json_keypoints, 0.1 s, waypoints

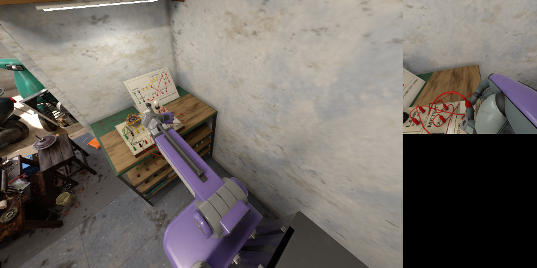R 677 -157 1058, 72 -14 -68, -30 -95 -11, 0, tips 17 38 103, 19 58 104, 7 32 69, -8 28 64, -17 31 56. Base. Head -42 50. Camera 14 119 1673, 48 -43 -76, -67 -74 0
{"arm": {"points": [591.3, -139.6, 1140.3, 680.3, -147.4, 1059.5, 674.3, -166.4, 1057.3], "thumb": [17.1, 37.7, 103.4], "index": [19.0, 58.0, 103.6], "middle": [6.8, 32.4, 69.5], "ring": [-7.6, 28.4, 63.7], "little": [-17.2, 30.8, 56.2]}, "base": [0.0, 0.0, 0.000], "head": [-0.734, 0.866]}

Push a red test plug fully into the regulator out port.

{"arm": {"points": [575.9, -112.2, 1110.5, 664.8, -120.0, 1029.7, 658.6, -138.8, 1027.1], "thumb": [18.4, 50.3, 94.8], "index": [20.9, 47.9, 97.6], "middle": [6.8, 32.6, 69.2], "ring": [-7.8, 28.5, 63.1], "little": [-16.6, 30.9, 57.2]}, "base": [0.1, 0.3, 0.000]}
